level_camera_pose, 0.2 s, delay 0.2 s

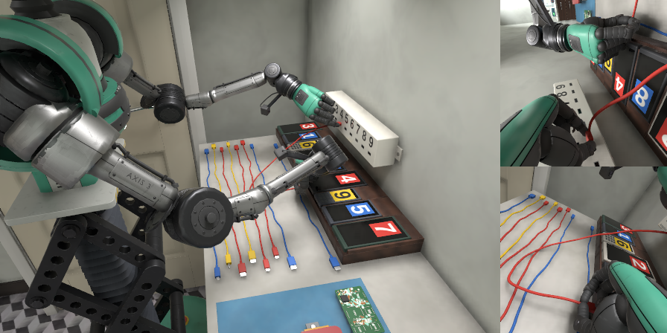R 96 538 739, -20 98 8, 1 -8 100, 0, tips 18 39 107, 19 53 109, 6 45 62, -11 43 56, -22 42 50. L 216 400 869, 84 55 4, -7 3 100, 1, tips 18 -36 124, 16 -60 126, 7 -45 63, -11 -43 56, -22 -42 51. Base. Camera 1418, -3 52 85, 100 6 0
R524635435480598508501492600000t500500500i500500500m500500500r500500500l500500500 L554600467584555504493503600001t500500500i500500500m500500500r500500500l500500500 B500500500

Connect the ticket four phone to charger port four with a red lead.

R529634435480598507501493600000t501515491i503486490 L555601468584555505493503600000t502466483i507535481l501500500
